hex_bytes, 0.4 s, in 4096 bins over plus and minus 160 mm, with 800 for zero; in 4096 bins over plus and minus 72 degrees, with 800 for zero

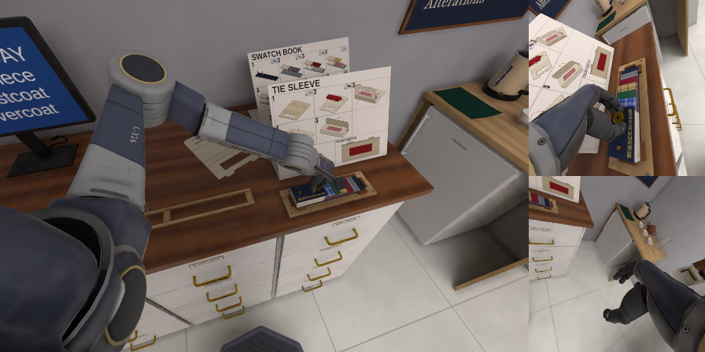R 499 366 -36, 0 100 0, 51 0 86, 63, tips 15 8 124, 24 85 125, 6 86 125, -10 40 66, -21 39 60. L 158 544 413, 0 100 0, -72 0 -70, 19, tips 15 -29 124, 24 -63 126, 6 -64 125, -10 -41 56, -22 -42 51. Base. Head 21 50. Camera 605, 0 77 64, 100 0 0

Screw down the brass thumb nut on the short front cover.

7FB8018028008008005998008008008008008008008008008008008008008008008058027FE800800800B838048518058037B78068007C5804800800800800800800800800800800800
